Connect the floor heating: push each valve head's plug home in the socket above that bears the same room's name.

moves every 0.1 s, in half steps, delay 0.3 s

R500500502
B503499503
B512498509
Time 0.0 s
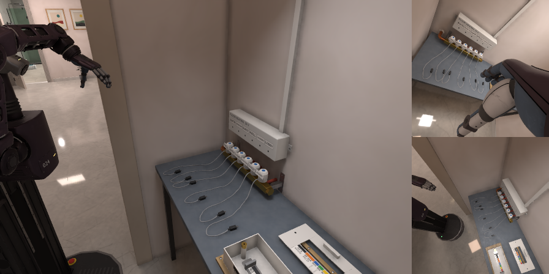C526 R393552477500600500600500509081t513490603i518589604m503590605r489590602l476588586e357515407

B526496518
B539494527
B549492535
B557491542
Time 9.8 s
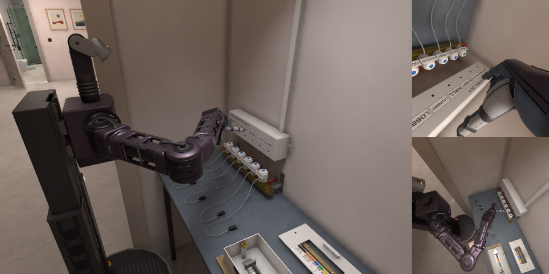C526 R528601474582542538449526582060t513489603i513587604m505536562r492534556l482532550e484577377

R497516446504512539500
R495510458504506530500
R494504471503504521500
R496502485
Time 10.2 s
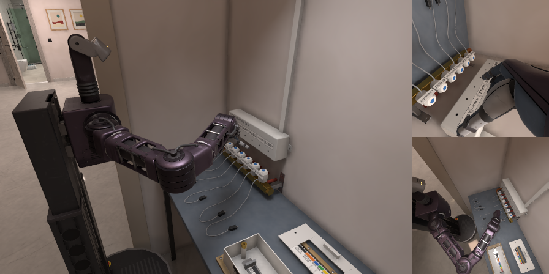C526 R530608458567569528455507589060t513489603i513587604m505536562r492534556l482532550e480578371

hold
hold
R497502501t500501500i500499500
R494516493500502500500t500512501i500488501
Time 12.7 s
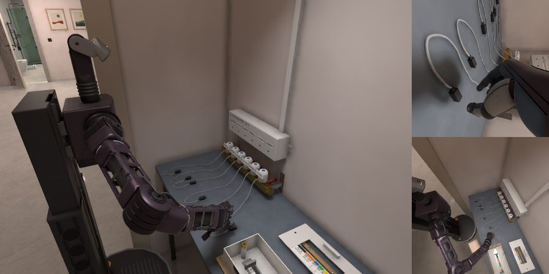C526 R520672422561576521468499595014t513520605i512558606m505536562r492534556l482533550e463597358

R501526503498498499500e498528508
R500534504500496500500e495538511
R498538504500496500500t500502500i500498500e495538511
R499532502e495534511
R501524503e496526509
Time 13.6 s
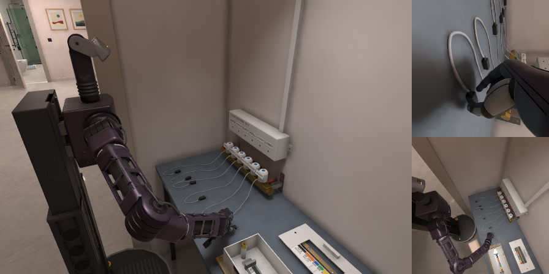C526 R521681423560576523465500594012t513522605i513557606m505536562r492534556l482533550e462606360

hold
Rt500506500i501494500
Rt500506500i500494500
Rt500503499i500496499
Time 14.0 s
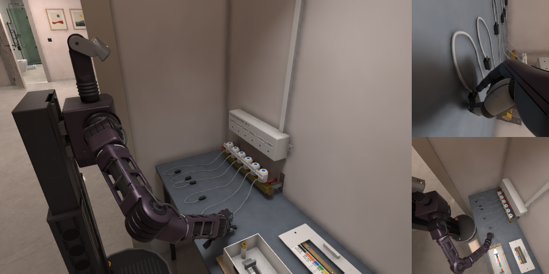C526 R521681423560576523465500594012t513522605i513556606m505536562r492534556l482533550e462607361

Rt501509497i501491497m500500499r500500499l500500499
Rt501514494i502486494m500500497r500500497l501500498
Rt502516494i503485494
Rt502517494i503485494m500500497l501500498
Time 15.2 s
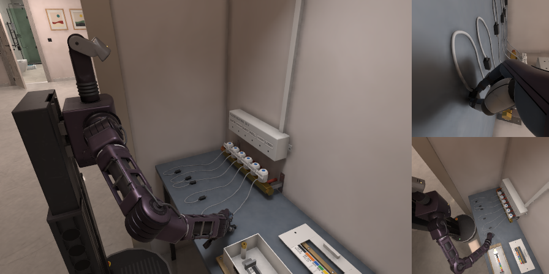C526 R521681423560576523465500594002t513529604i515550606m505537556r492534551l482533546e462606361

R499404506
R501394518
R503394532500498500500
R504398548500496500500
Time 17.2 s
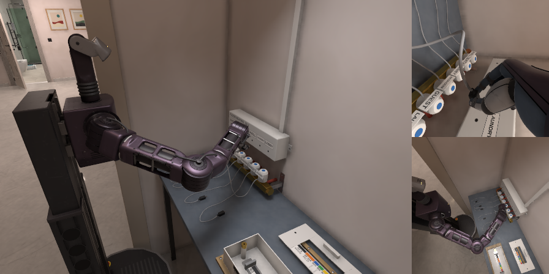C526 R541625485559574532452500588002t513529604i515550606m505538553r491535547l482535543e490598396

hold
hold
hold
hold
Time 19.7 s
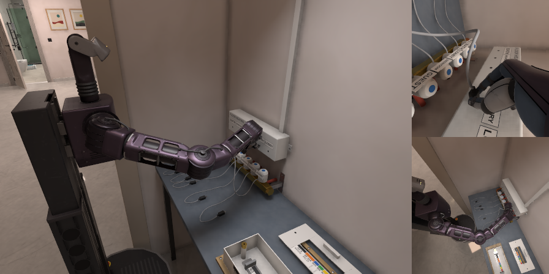C526 R553626490559574533451500587002t515530604i513550606m505537553r491536547l482535543e493598411

R505498503
R506498501
Rt496514495i503483493
hold
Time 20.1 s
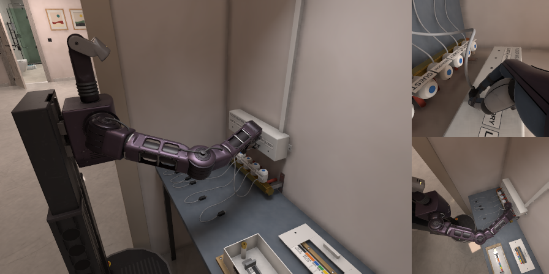C526 R553627490559574533451500587002t515529604i513550606m505537553r491536547l482535543e493599411

hold
hold
R508502502t498518493i504480492
R512502503t500528487i506472485m500500501r500500501
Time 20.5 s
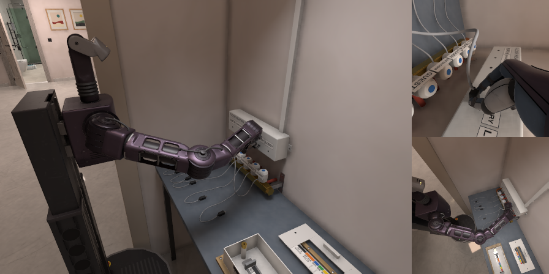C526 R553626490559574533451500587002t514529605i513550605m505537553r491536547l482535543e493599411

R515502505t500531484i506469482
R519502507t501531484
R521502507
R523504508m500500499r500500499
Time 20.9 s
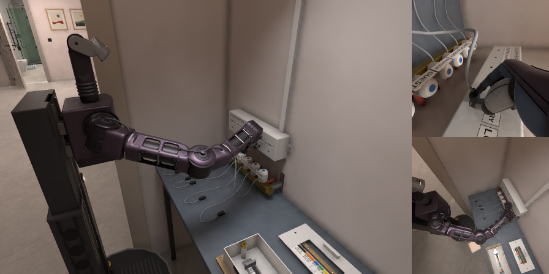C526 R553627490559574533451500587002t513529605i513549605m505537553r491536547l482535543e493598412

Rt504531484i505470483
hold
hold
R517508510
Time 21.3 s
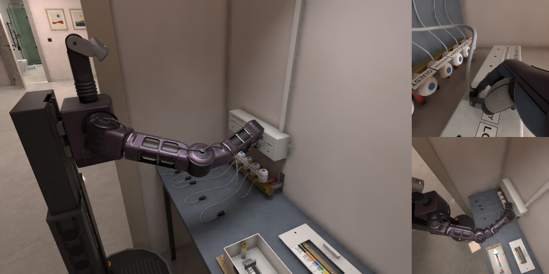C526 R554626490559574533451500587001t513530604i515549605m505537553r491536547l482535543e493598414

R516510512
hold
hold
hold
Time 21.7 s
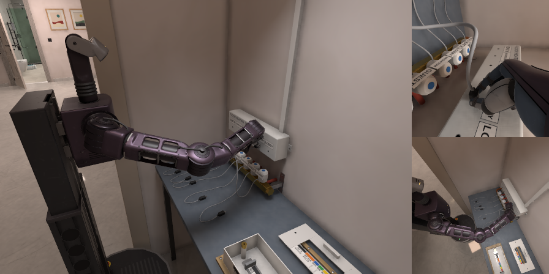C526 R555626490559574533451500587001t513530604i514549605m505537552r491536547l482535543e493598415

R517512510
R516512512
R515512511
hold
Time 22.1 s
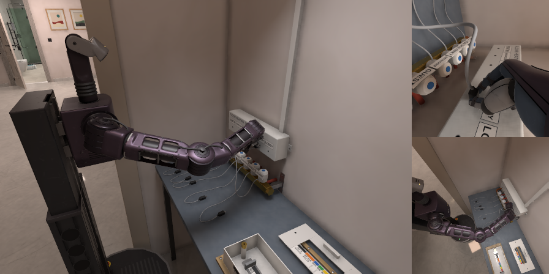C526 R555626490559574533451500587001t514529604i514549605m505537552r491536547l482535543e493598415

hold
hold
hold
R504504502t502530485i506471484
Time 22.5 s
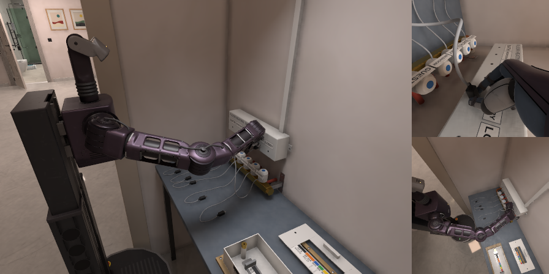C526 R556627491559573533451500587001t515529604i514549605m505537552r491536547l482535543e493598416

R496502500t501522490i504479490
R496502500t500508498i501492498
Rt501499500i500501500
Rt501497500i500503500
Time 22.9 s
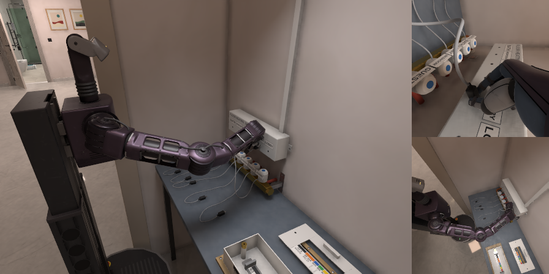C526 R556627491559573533451500587001t514529604i513549605m505537552r491536547l482535543e493598416

Rt501497500i500503500
hold
Ri500501500
Rt500499500m500499504r500500502l500500502
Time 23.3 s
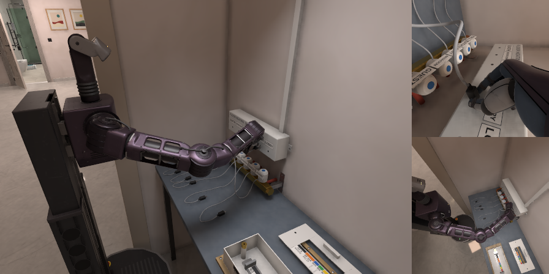C526 R555627491559573533452500587004t514528605i513551606m505537552r491536547l482535543e493599414

R494498499t499499500r500499503l500499502
R484500497498504504500m500499507r500498506l500498505e501494483
R475500493497506505500m500500504l500499503
R469498490497508505500t499500500r500500503
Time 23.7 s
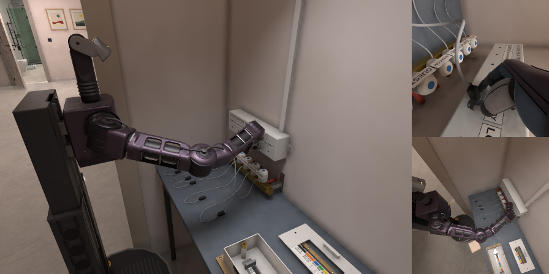C526 R555628491559573533452500587007t514525605i513553605m505537553r491536547l482535543e493599414

R471500491497508505500m500500502r500500503l501500501
R480500495r500500502l501500501
Rm500500502
Rm500500502r500500501l500500501
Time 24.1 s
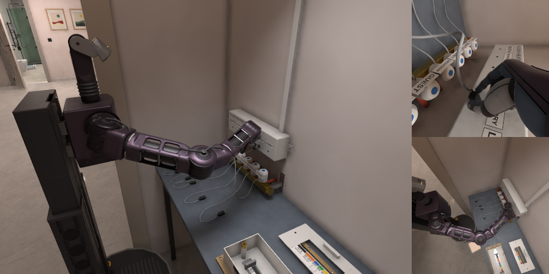C526 R552628490559575530454500589008t514525605i513554605m505536559r492534553l481533547e493598409

Rt499506500i500495500m500501502r500500501l500500502
hold
Rt500506500i500495500
Rt500506500i501494500
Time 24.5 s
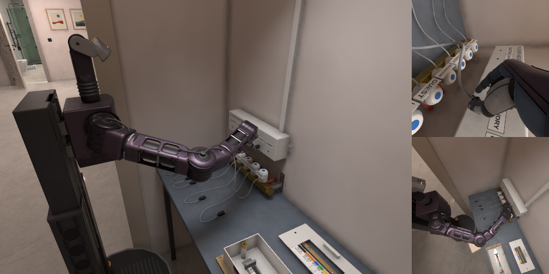C526 R549628489558577528457500590007t513525605i513554605m506536561r492534555l482533548e493598407

Rt500500499i501495500
Rt500499500i501494500
Rt500507498i501494498
R498500499t500510497i501492496m500500497r500500497l500500498
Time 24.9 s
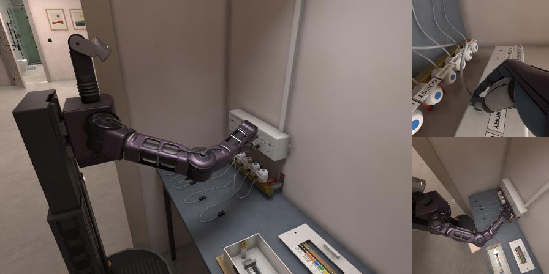C526 R549628489558577528457500590000t513531605i513548606m506537562r492534555l482533550e493598407

Rt500511497i501493497
Rt500510497i501493497
Rt500511497i501491497m500500497r500500498l501500498
Ri502490497r500500498
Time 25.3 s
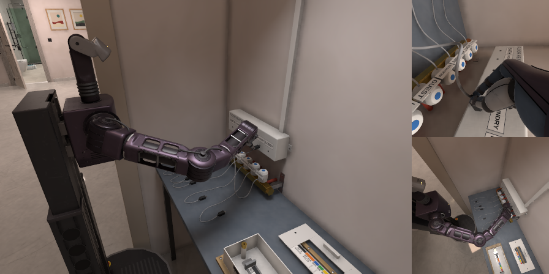C526 R549628489558577528457500590000t513533604i514544606m506537561r492534554l482533549e493598407

hold
Ri502489496m500500497r500500498l500500498
R502498505t500511497r500500498
R504498506r500500498
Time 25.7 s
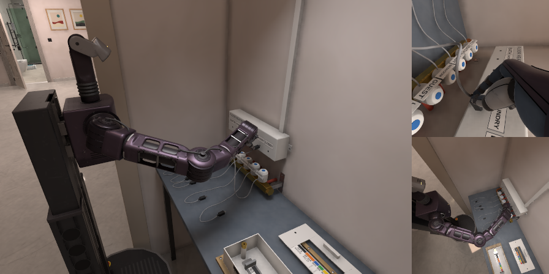C526 R549628489558577528457500590000t513534605i514545606m506537558r492534552l482533547e492598407

R508498506t500513495i502487495m500500498r500501498l500501498
R512498508t500516494i502484494m500500498
R514498509t500518492i503482492
R514498509t499519492i502480491m500501499r500501499l500501499
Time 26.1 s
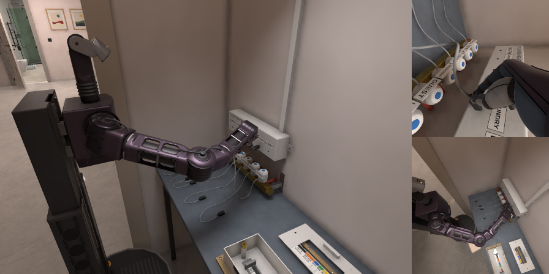C526 R549628489558577528457500590000t514534605i514544606m506537555r492534549l482533545e493598408

R517498510t498521490i502478489
R522500510t499523490i504477489
R524502509r499501499
R526504510
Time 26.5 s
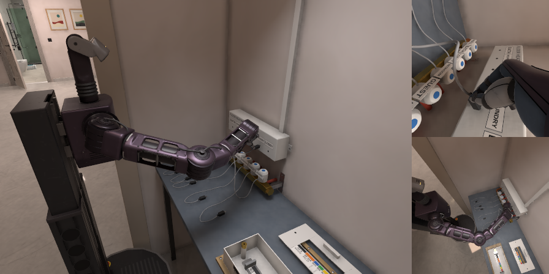C526 R550627489557577528456500590000t516534605i514544606m506538553r492535548l482535543e493598409

hold
R520506509
hold
hold
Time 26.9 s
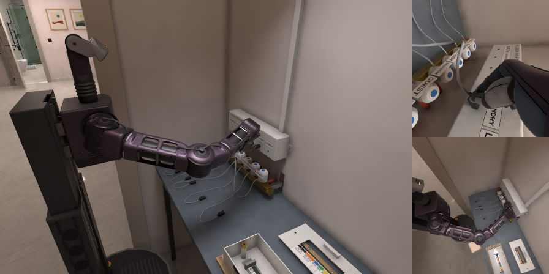C526 R551626490557577528456499590000t517534605i515543606m506538553r491536547l482535543e493597411

hold
R521506507
hold
hold
hold
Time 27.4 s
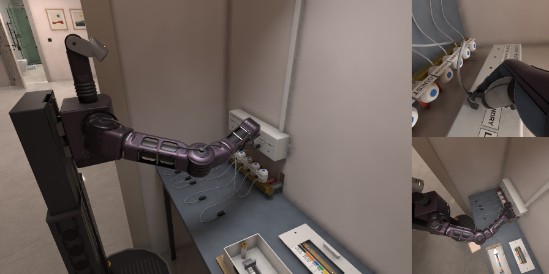C526 R551626490557577528456500590000t517534605i515543606m506538553r491536547l482535543e493597412

R513506506
R505506504
R499506502
R494504499
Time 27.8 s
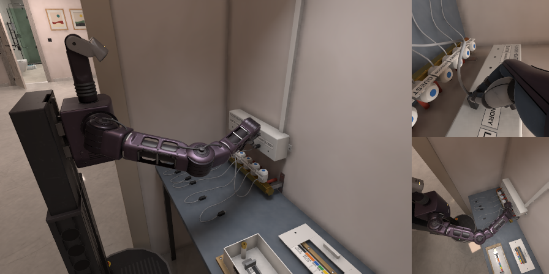C526 R551626490557577528456500590000t517534605i515543606m506538553r491536547l482535543e493597412

R492502498
R489500499
hold
Rt500522490i504479490
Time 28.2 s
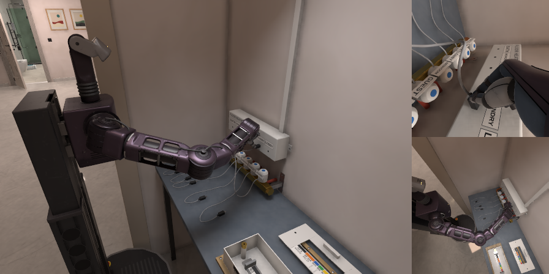C526 R551626489558577528457500590000t516534605i514543606m506538553r491536547l482535543e493597409

Rt500520492i503481492
Rt501522490i504479490
Rt501523490
R496498500t501516493i502487494m500499502r500500501l500500501
Rt501506497i501497498m500500505r500499503l501498505
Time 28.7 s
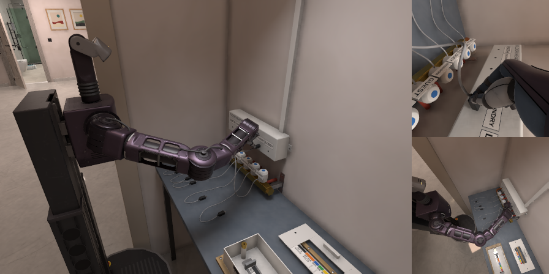C526 R550626489558577528457500590000t514534605i514543606m506538553r491536547l482535543e493597408

R501498503t500491499i498511500m500498507r501497506l501498504
R498496504t500496499i498506500m500499507r501498507l501498505
R488486497t500486500i498515500m500500505r500499505
R474474490m500500502l500500503
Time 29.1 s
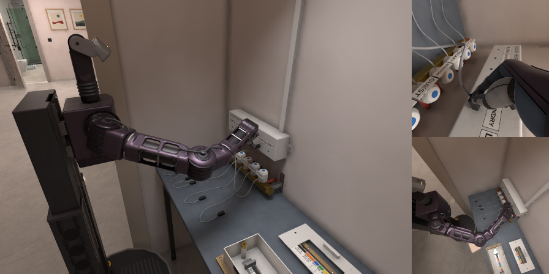C526 R550626489558577528457500590000t513535605i515542605m506537555r491536548l482535544e493597408

R455464479m500500501
R435462470
R417476461e482486421
R406496456
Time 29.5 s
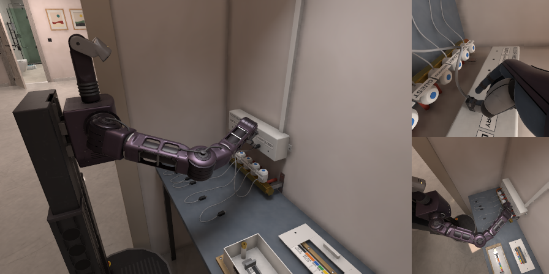C526 R548624488558577528457500590009t513524604i513555605m506537562r492533555l482533549e493596406

R406518450
R415536445
R432556442499498502500
R448574441499496502500
